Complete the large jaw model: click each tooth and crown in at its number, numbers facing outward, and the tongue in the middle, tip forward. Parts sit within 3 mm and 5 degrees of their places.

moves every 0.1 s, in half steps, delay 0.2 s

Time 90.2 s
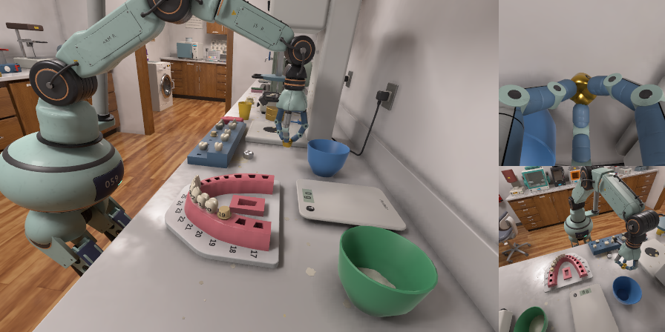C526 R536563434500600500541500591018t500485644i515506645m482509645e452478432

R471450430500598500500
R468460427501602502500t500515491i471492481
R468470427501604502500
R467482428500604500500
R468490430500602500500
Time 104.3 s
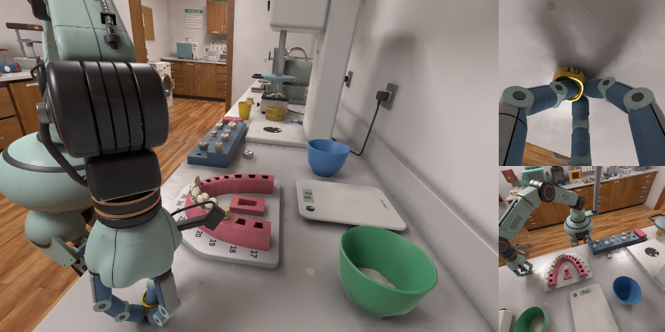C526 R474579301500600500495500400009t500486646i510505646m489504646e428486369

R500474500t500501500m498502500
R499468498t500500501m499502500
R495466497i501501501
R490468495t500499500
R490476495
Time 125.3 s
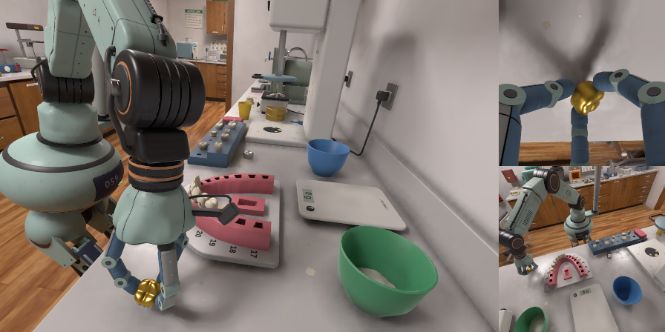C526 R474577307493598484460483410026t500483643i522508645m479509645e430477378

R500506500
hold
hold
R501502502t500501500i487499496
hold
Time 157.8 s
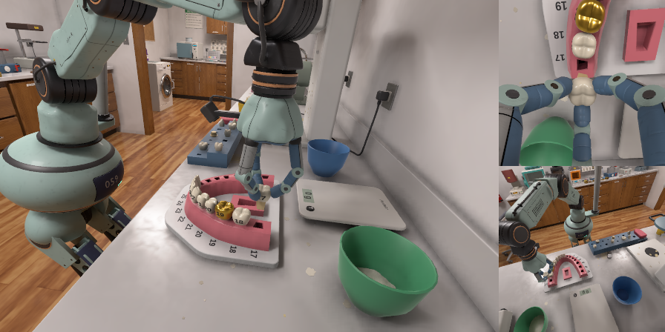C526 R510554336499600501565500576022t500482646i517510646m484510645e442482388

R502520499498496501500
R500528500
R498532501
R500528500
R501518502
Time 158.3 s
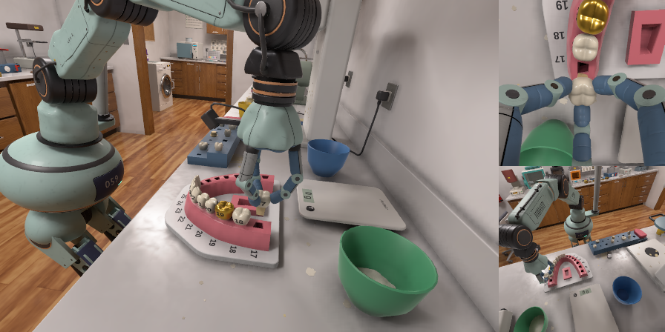C526 R511557336499600500564501577022t500481646i517510646m484510645e442482388

hold
hold
hold
R499506498
R499514498500498500500
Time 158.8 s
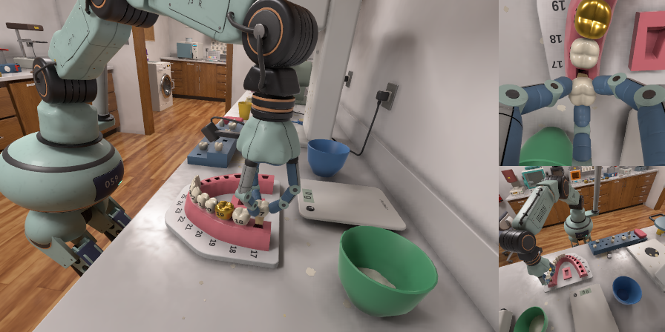C526 R511562336499600500564501577022t500481646i517510646m484510645e443483388

R500518500
R500520500
R500520500
R500522500
R500522500
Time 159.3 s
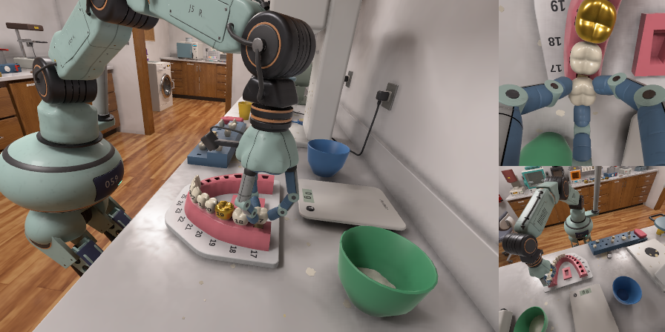C526 R510566336499600500563501578022t500481646i517510646m484510645e443484387

R500520500
R500520500
hold
R500510500i470483479
R500502500
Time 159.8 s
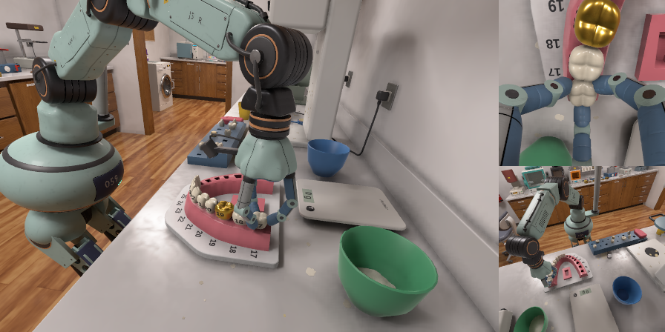C526 R510568336499600499563501578022t500481645i518510646m484509645e443485387

R502498499
R502494499
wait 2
R500496500t500512494i484490491m515491492
R500498500t500499500i499500500m501500500
Rt500498500i502501500m498501500
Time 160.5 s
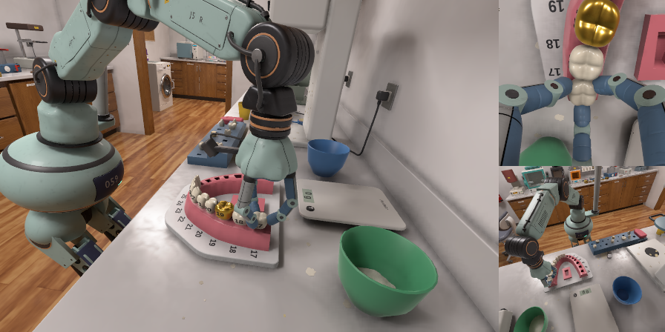C526 R510568336499600500563501578022t500482645i517510646m484509645e443485387

Rt500498500i502501500m498501500
hold
hold
R500492500
R500480500
R500468500
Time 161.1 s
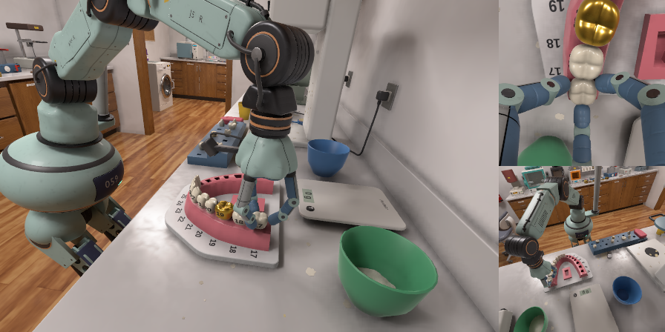C526 R510568336499600500563501578029t500478646i520512646m481511646e443485387

R500462503t500503501i496498500m502499501
R497456521
R492456546502502499500t500499500i499500500m499500500
R489468576502506499500t500506497i492495496m508495496
R486482597502506499500t500501500i500499500m500499500
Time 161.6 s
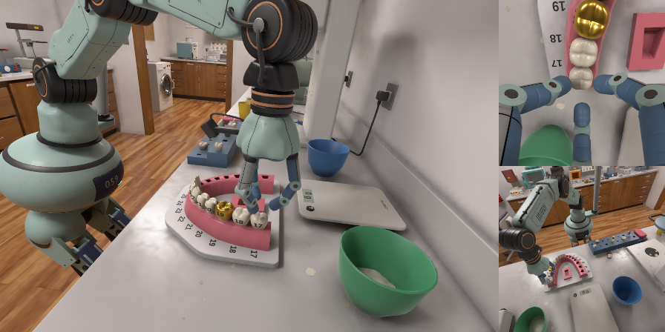C526 R510559338499600500563501578025t500480646i518510646m482510646e442481389

R485492614503506497500t500508497i491495496m509495496
R481498625503508497500t500514494i483491491m517491491
R481500633502508496500t500518491i478488486m522488486
R481500633502508496500t500492504i508505505m492505505
R481500630503508497500
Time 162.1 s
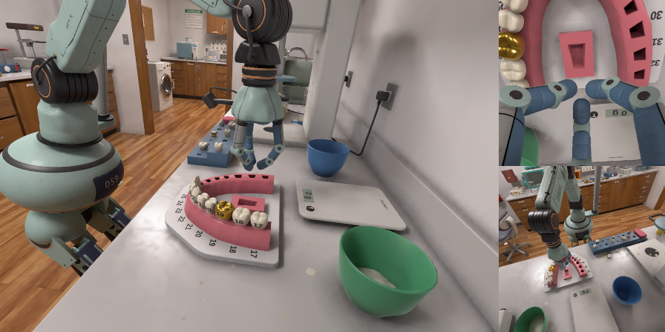C526 R507554364501600501568498574004t500489643i508505642m492505642e434463405

R481500630506508498500i510506505
R482500629506508498500
R482500629503508497500
R482500632503506497500
R484500631505506496500
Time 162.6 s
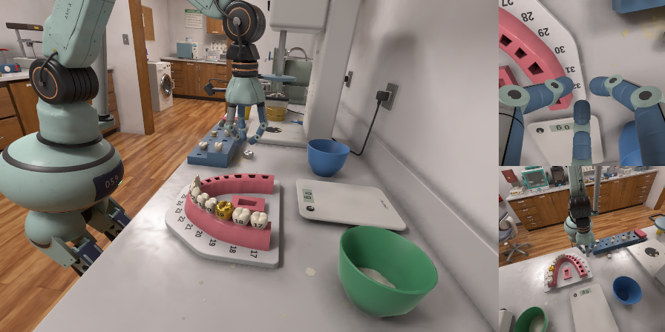C526 R502554397505600502572495569019t500482646i515509646m485509646e424452420

R482500632505508496500
R481500630506508498500
R482500632506508498500
R482500629505508496500
R484500631505508496500
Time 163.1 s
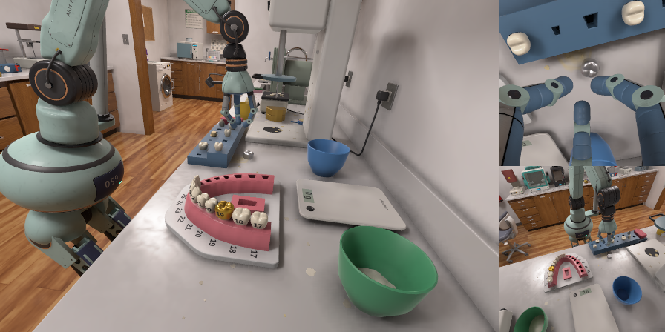C526 R497554436509600503577491563021t500481647i516509646m484509647e416447431

R482500629506506498500
R484504619506506498500
R485510608504506499500
R490520583504504499500
R493524559503504497500
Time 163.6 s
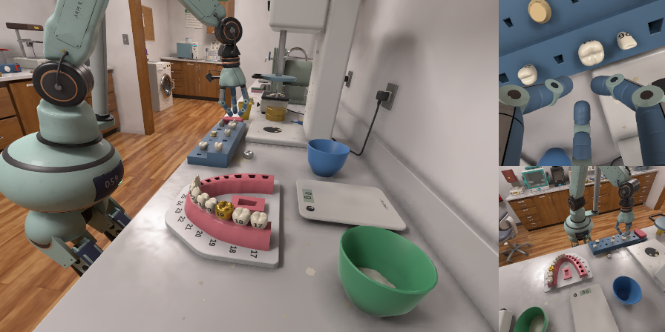C526 R492555471512599505581487557021t500481647i516509646m484509647e415447439

R498516531
R499506508
hold
hold
R504512499
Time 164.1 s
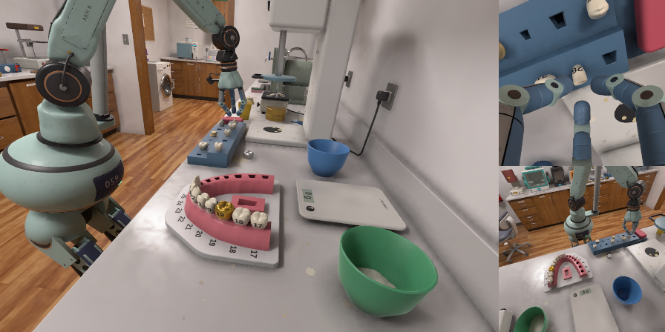C526 R490559485514599506583485554021t500481647i516509646m484509647e418449445

R506524498498498501500
R504530499
R502532499
R500528500
R500522500
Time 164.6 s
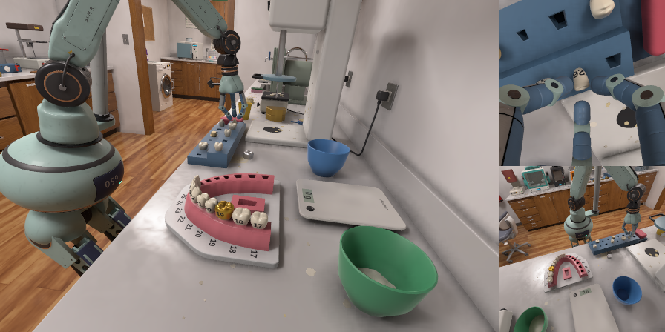C526 R491563484513599506582486555021t500481647i516509646m484509647e421451446

R500514500
R500508500
R500504500
hold
Rt500505500i496498500m504497500
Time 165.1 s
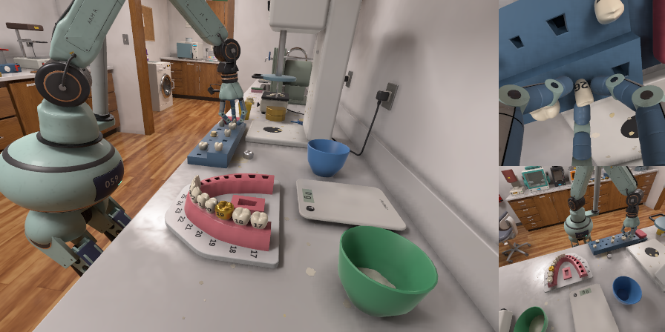C526 R491568484513599506582486555021t500481647i516509646m484509647e423453447

hold
Rt500505500i496498500m505497500
Rt500501499i499499499m501499499
Rt500506496i492495495m509495495
Rt500512493i484491490m516491490
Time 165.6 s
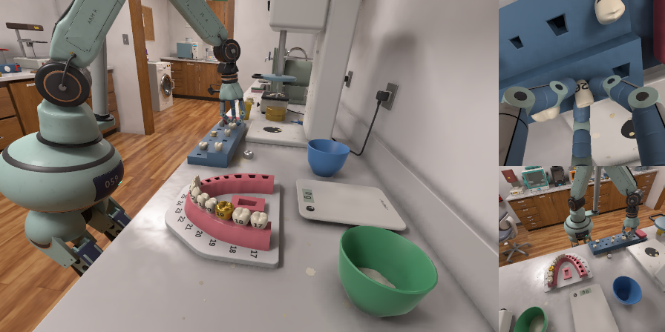C526 R491568484513599506582486555015t500485647i514508647m487508647e423453447

Rt500516492i480489488m520489487
hold
hold
R500486500
R500470500
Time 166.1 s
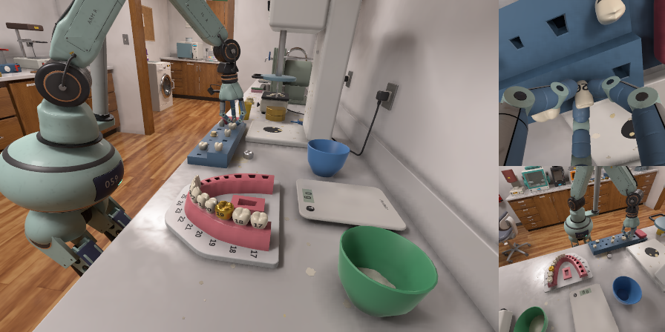C526 R491569484513599505582486555011t500487646i512508646m488506646e423453447

R500452500
R500442497
R499438480500502500500i483488489m520491488
R496442456500506500500
R494460429500510500500
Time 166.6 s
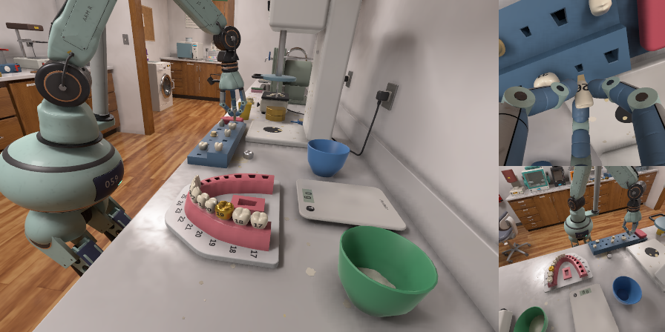C526 R491559484513599506582486555011t500487646i512508646m488506646e419450445

R491478407500512500500
R491490389498512501500
R490496379498514501500
R488500373498514501500i483487489m521492488
R486502371498514501500
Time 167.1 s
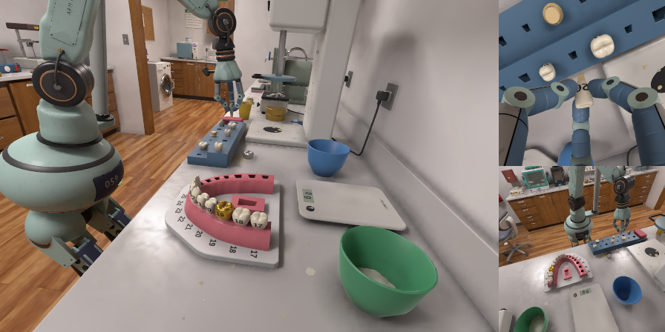C526 R489550460513599505587486546011t500487646i512508646m488506646e409444436

R486502374498514501500
R488500376497516500500
R488500373497516500500
R488500373497516500500
R488500373497514500500
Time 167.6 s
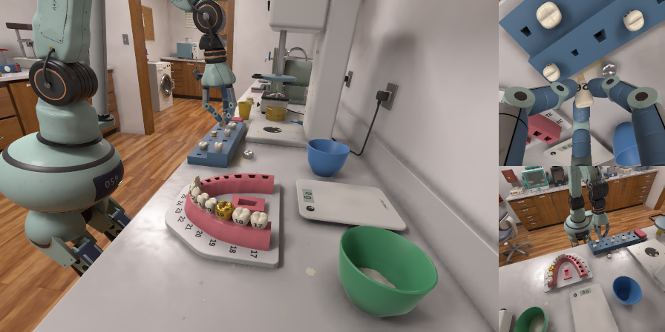C526 R485550426514599503593486534011t500487646i512507646m488506646e403442429

R488500373498514501500
R488502373498516501500
R489504374497516500500
R490506382497514500500
R490512394497512500500
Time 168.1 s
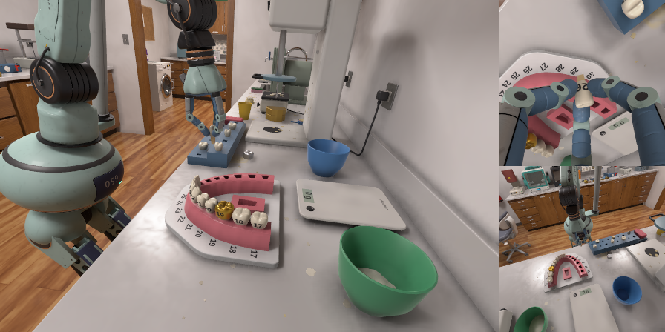C526 R482550391514599502597485520011t500487646i512507646m488506646e404443424

R493520419498510501500
R494524441498506501500
R498518470
R499508490497502500500
R500500500
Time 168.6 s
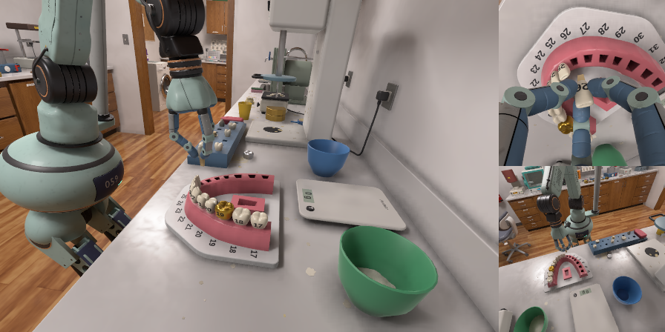C526 R479554369514599501598486512011t500487646i512507646m488506646e411446415

Ri482487488m520493488
R500502500
R500510503500492506500
R498520504499488511500
R500528503499490508500
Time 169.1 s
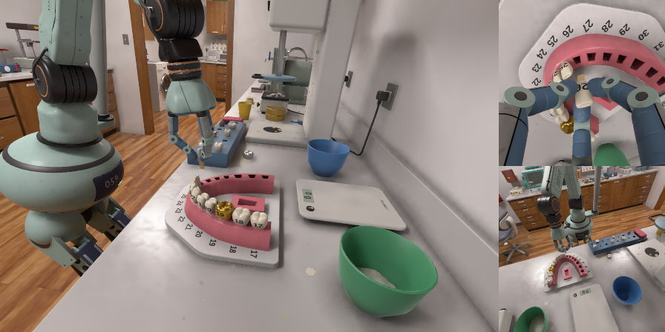C526 R479555369514599499598486512011t500487646i513507646m489507646e411447414

R500532500
R500526500
R498520501
hold
R500502500
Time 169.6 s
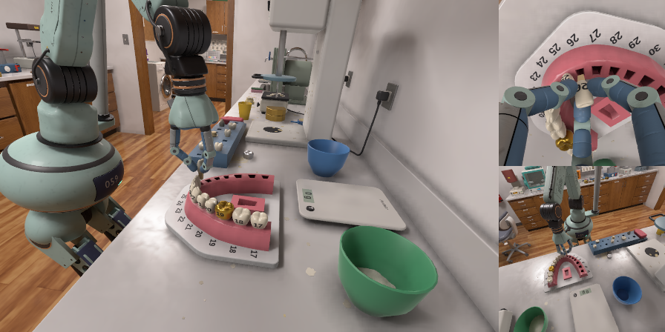C526 R479562369509600500598491518011t500487646i513507646m489507646e415449412

hold
Ri481488487
R500502500
R500508497
R500514497503500500500
R500518497
R500520500
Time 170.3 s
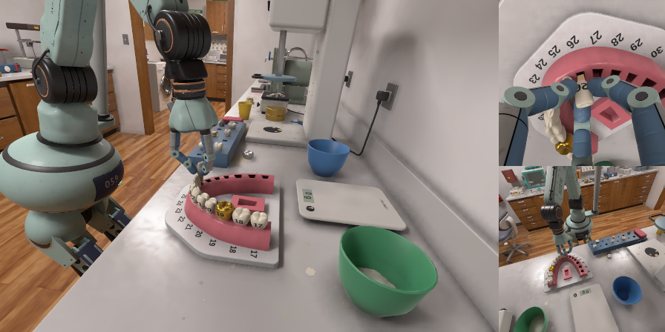C526 R479563369509600500598491518011t500487646i513507646m489507646e416450411

R500520500
R500520500
R500522500
R500522500
R500520500i481489488m519491489
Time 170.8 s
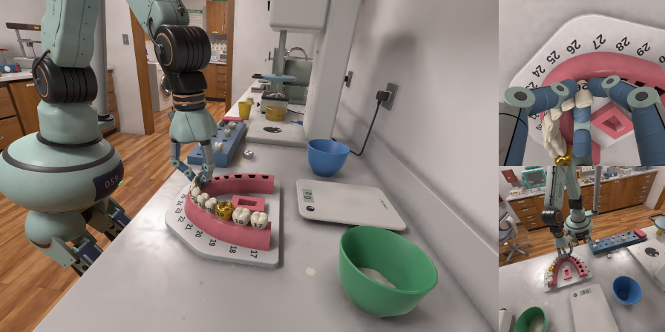C526 R479568369509600501598491518011t500487646i513507646m489507646e419451409

Rm518489489
R500508500
R500502500
R500498500
R500494500
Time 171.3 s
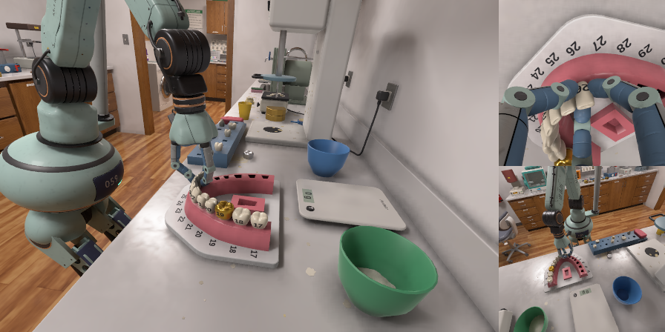C526 R479569369510600501598490518011t500488645i512508645m488507646e419452409

Rt500512494i484491491m516491490
Rt500514492i482490489m518490488
Rt500515492i481489488m519489488
hold
Rt500511494i486492491m515492491
Rt500504498i495497497m505497497
R499498498t500499500i501501500m499501500
Rt500497500i502502500m498502500
Ri502501500m498501500
hold
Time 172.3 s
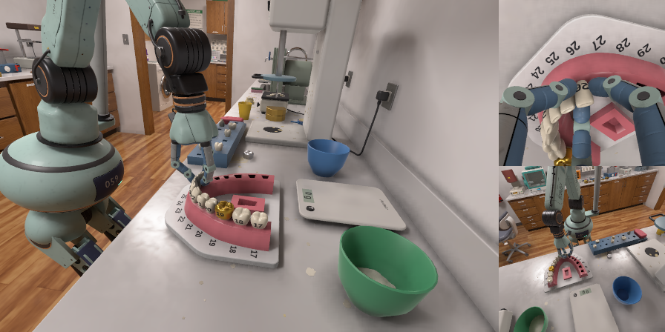C526 R479569369509600501598491518014t500486646i514508646m487507646e419451409

hold
R500492500
R500480500
R500470500
R501462504500498500500t500498500i501501500m499501500
R500454521497488500500m498501500
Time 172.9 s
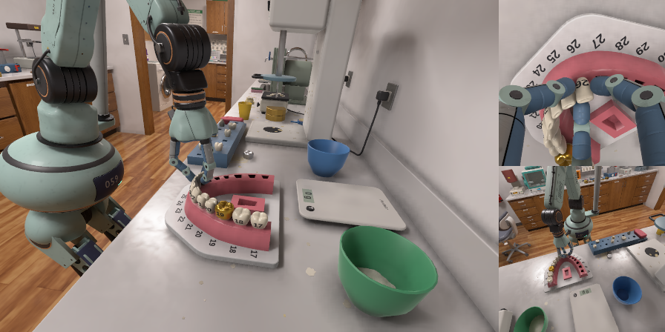C526 R479566369509600501598491518019t500484646i516509646m485508646e418451410

R498450544497476500500t500497500
R498462571496462501500i501500500m498501500
R499482594494450502500i501500500
R499494612494442502500
R499498620493436501500
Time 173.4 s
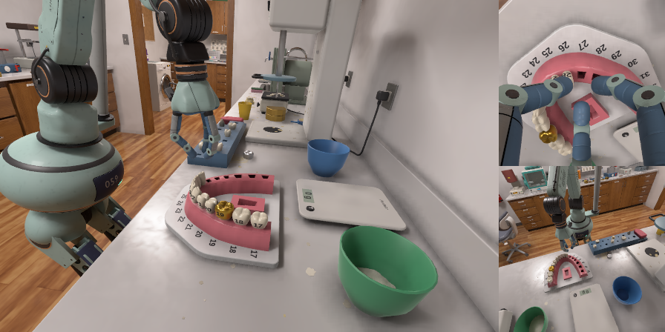C526 R479555378509600500593491535023t500481646i517510646m483509646e411446417

R497500625493432501500
R497502627494432502500
R498502626494432502500
R498500623494434502500
R498500626495432504500
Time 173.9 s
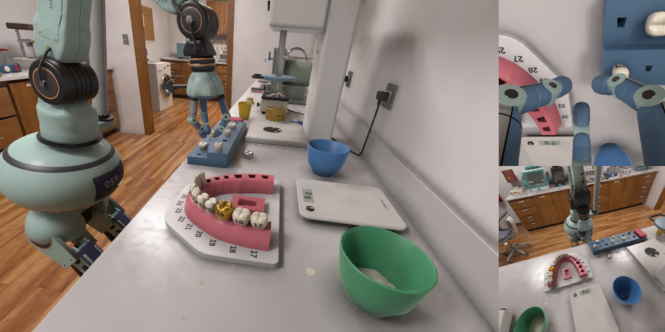C526 R478554410508600498557497582024t500480646i517510646m483510646e403442427

R498500626495432504500
R498500626495434504500
R498500626495434504500
R499502628495432504500
R499502628495432504500
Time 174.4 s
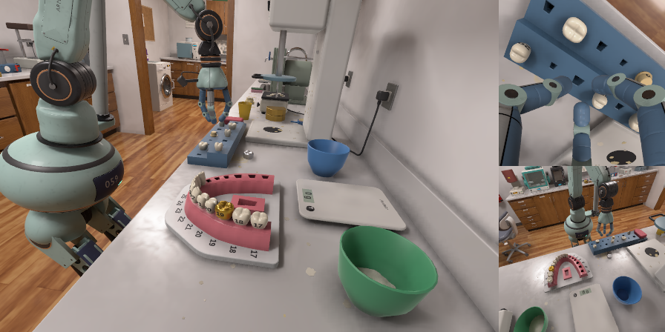C526 R478554440507600496504504600024t500480646i517510646m483510646e403442432

R498502629495432504500
R498502623497434505500
R499506615498438504500
R498512602498444504500
R500520579497458503500
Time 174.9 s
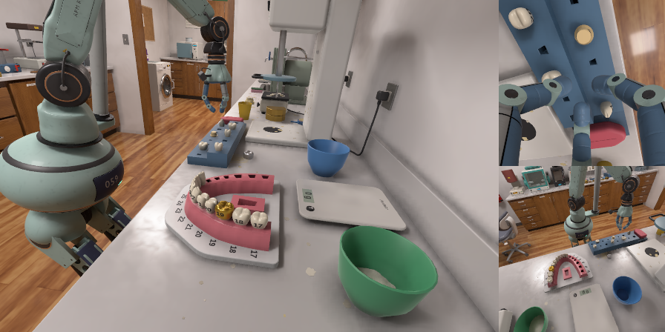C526 R477554478506600494439508579024t500480646i517510646m483510646e411446442

R500524558498470501500
R501516531501484502500
hold
hold
hold
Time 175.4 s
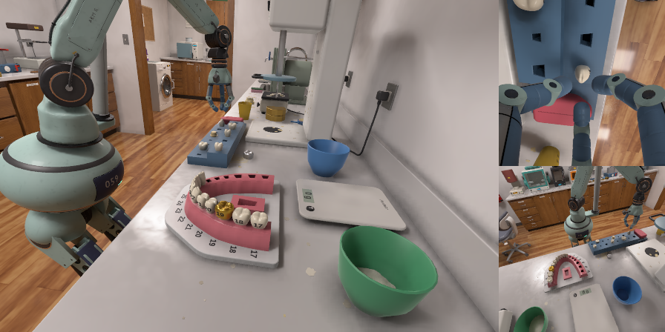C526 R477559497506600494415508552024t500480646i517510646m483510646e417451452

R503512500
R505524503500500497500
R504534502
R503538500
R502540499
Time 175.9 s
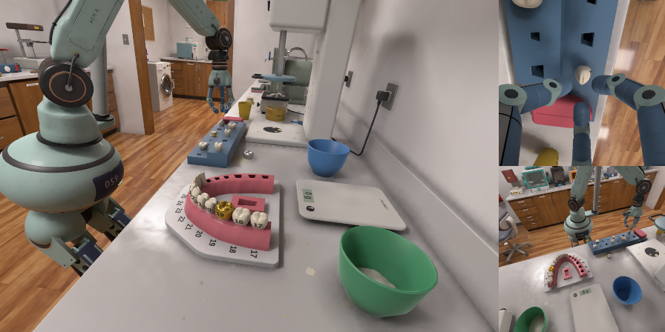C526 R478561497506600494415508552024t500480646i517510646m483510646e419451453

R500538500
R500530500
R500522500
R500514500
R500508500
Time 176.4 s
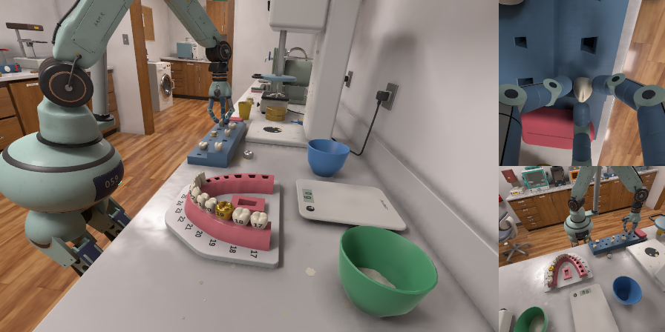C526 R478571497507600494415509552024t500480646i517510646m483510646e423454456

R500504500
hold
Rt500503500i496498500m504498500
hold
Rt500503500i496498500
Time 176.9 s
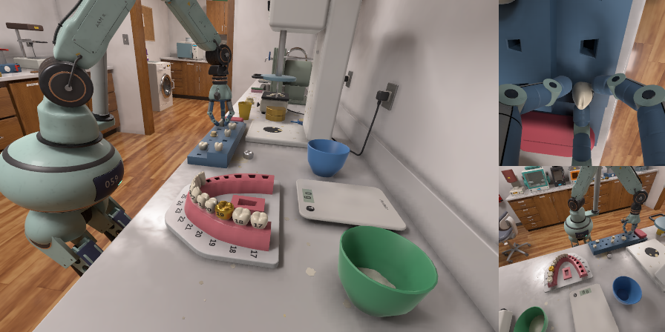C526 R478573497507600494415509552024t500480646i517510646m483510646e423455456

Rt500503501i500501500m500501500
Rt500501499i496498498m504498498
Rt500507496i488493494m512493494
Rt500512493i481489489m519489489
Rt500514493i480489488m519489488
hold
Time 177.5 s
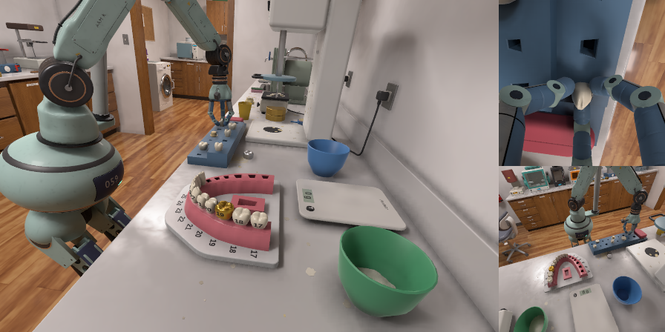C526 R478573497507600494415509552017t500484646i514508646m486508646e423455456

hold
R500488500t500511494i484491490m515491491
R500476500t500509496i487493493m512493494
R500462500
R500452500
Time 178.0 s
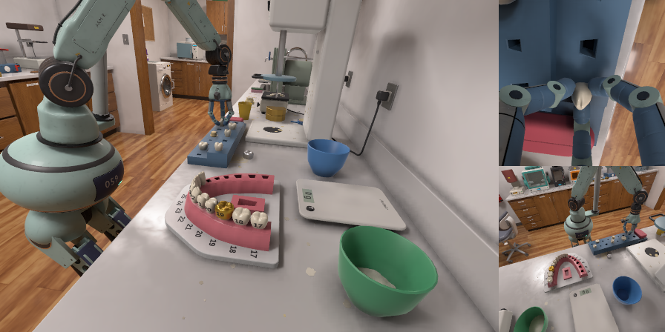C526 R478573497507600494415509552015t500484645i514508646m487507646e423455456

R500444500m513493493
R500438497500502500500
R500440476500504500500
R502444453500508500500
R503460424498514501500
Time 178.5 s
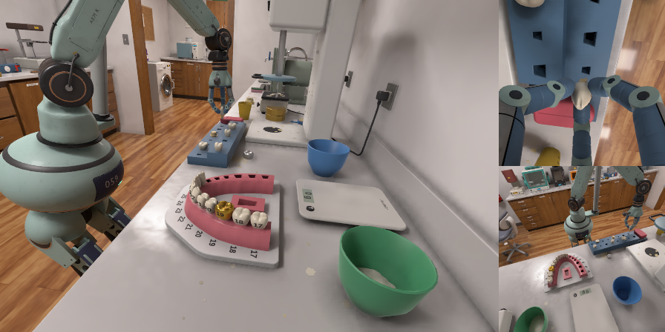C526 R478559497507600494415509552016t500484646i514508646m487508646e418451452

R504478401498518501500
R507492383500520500500t500510495i486492492m513492492
R507498367500522500500t500512494i484491491m515491491
R505500363498522501500t500513493i482490489m517490489
R507500362498522501500t500514493i481490488m518490489
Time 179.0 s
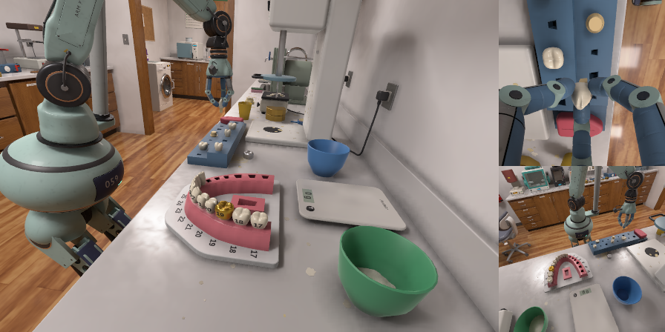C526 R479550475506600494423508563016t500484646i514508646m487507646e409445440

R507500364498524501500
R507500362497524500500
R507500362497524500500
R507500362497524500500
R507502364497522500500
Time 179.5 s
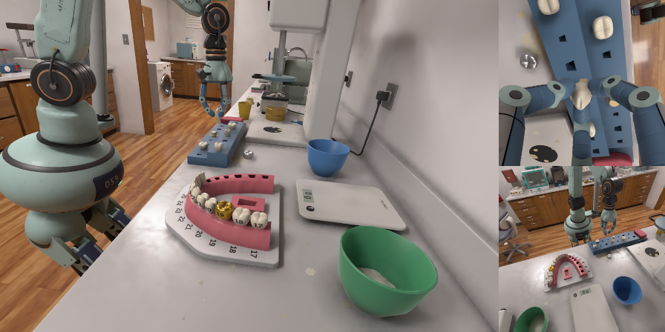C526 R480550442504600494437507577015t500484645i514507646m487507646e404442431

R507502364497522500500
R508500363497524500500
R508500363497524500500
R506506376497520500500
R505512390497518500500
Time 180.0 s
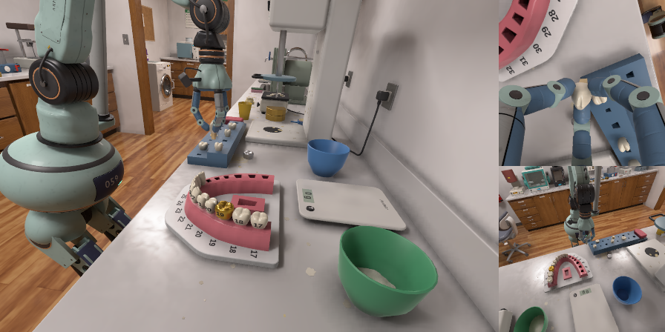C526 R482550401503600494457507590015t500484645i514507646m487507646e407444425

R503520412497516500500
R503526436497512500500
R504518468
R502506490t500512495i484491491m514491492
R502500499t500509496i487492493m511492494
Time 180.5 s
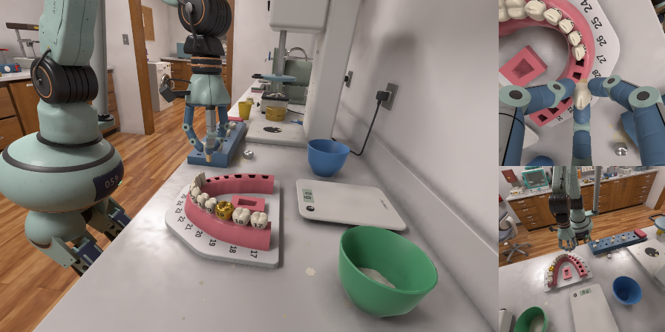C526 R482554374501600493472507596015t500484645i514507646m487507646e415448416

hold
Rt500510495
R500500500
R500506500497496503500
R501514502495490507500
R501524502495488510500
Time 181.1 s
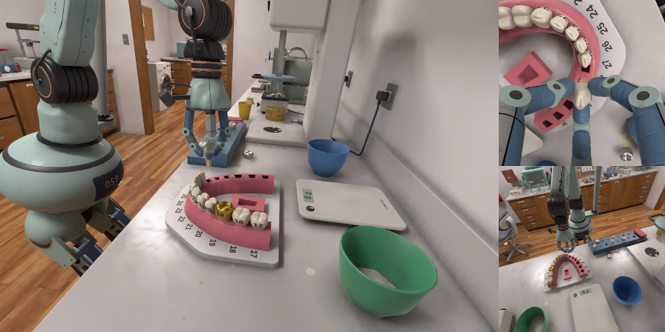C526 R483554373501600492472508596016t500484646i514507646m486507646e416449416

R501530502
R500528500
R499522498
R500514500
hold
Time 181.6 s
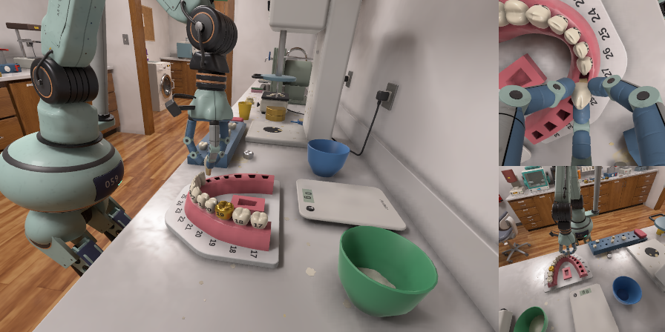C526 R483560373497599489466509593016t500484646i514507646m486507646e420451414

hold
hold
R498506501
R498514501500502503500
R500518500
R502518499500500500500
